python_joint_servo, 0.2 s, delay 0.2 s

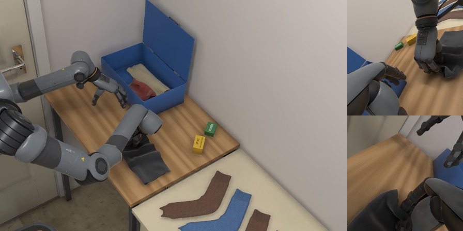R joints 37 19 -43 68 70 -63 -60, 566 -21 817, 1 0 -100, 1 100 0, 9, tips 17 31 124, 24 56 126, 6 57 125, -13 53 121. L joints 6 10 -18 110 17 -75 -6, 536 125 922, -1 -1 -100, -87 50 0, 96, tips 17 13 121, 29 -106 123, 6 -107 125, -18 -107 121. Torso joints 761. Base. Camera -67 -1134 2242, 42 57 -70, 84 -54 7
right.servo_j([0.645, 0.335, -0.746, 1.192, 1.226, -1.101, -1.048])
right.gripper.move(0.009)
right.move_thumb(0.017, 0.031, 0.124)
right.move_index(0.024, 0.056, 0.126)
right.move_middle(0.006, 0.057, 0.125)
right.move_ring(-0.013, 0.053, 0.121)
left.servo_j([0.096, 0.180, -0.321, 1.925, 0.289, -1.312, -0.096])
left.gripper.move(0.096)
left.move_thumb(0.017, 0.013, 0.121)
left.move_index(0.029, -0.106, 0.123)
left.move_middle(0.006, -0.107, 0.125)
left.move_ring(-0.018, -0.107, 0.121)
torso.move(0.761)
base.move(0.000, 0.000, 0.000)

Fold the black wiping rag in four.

right.servo_j([0.642, 0.340, -0.741, 1.181, 1.235, -1.102, -1.065])
right.gripper.move(0.000)
right.move_thumb(0.017, 0.037, 0.124)
right.move_index(0.024, 0.048, 0.124)
right.move_middle(0.006, 0.049, 0.124)
right.move_ring(-0.013, 0.047, 0.121)
left.servo_j([0.099, 0.179, -0.321, 1.921, 0.289, -1.312, -0.096])
left.move_middle(0.006, -0.107, 0.124)
left.move_ring(-0.018, -0.106, 0.121)
